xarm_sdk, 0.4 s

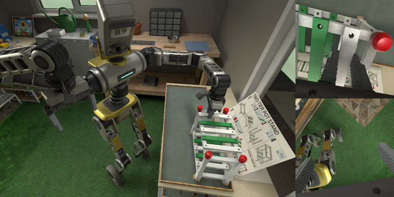R 247 -319 474, 0 0 -100, 0 -100 0, 110. L 497 215 251, 0 0 -100, -59 81 0, 21. Base. Camera 651 -405 844, -53 54 -66, 72 69 -1
right.set_servo_cartesian([246.9, -318.7, 473.8, -180.0, 0.0, 0.0])
right.set_gripper_position(850)
left.set_servo_cartesian([496.9, 214.5, 250.6, -180.0, -0.2, -143.8])
left.set_gripper_position(162)
base.move(0.0, 0.0, 0.0)

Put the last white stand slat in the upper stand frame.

right.set_servo_cartesian([247.0, -318.4, 473.8, -180.0, 0.0, 0.0])
left.set_servo_cartesian([497.0, 215.0, 240.0, -179.9, -0.4, -143.7])
left.set_gripper_position(0)
